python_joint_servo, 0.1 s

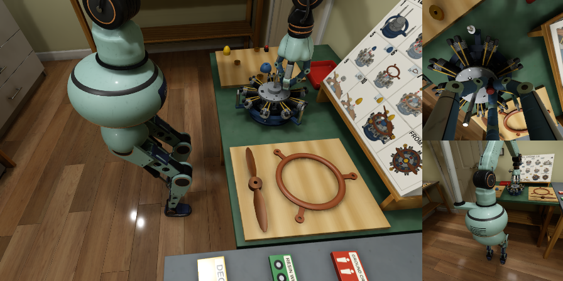R joints 20 29 101 4 42 38, 462 -169 911, 1 0 -100, 50 -87 1, 15, tips 0 -18 146, 8 5 142, -16 10 146. Torso joints 269. Base. Camera 194 -765 1342, 3 67 -74, 100 -8 -4
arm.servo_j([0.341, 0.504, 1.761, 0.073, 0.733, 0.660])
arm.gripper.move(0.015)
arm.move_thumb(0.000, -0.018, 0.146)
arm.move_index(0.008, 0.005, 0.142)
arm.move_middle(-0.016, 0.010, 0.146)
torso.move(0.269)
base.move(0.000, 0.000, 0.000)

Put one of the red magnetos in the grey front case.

arm.servo_j([0.338, 0.521, 1.745, 0.064, 0.745, 0.667])
arm.gripper.move(0.000)
arm.move_thumb(0.000, -0.004, 0.139)
arm.move_index(0.003, 0.002, 0.140)
arm.move_middle(-0.002, -0.007, 0.135)
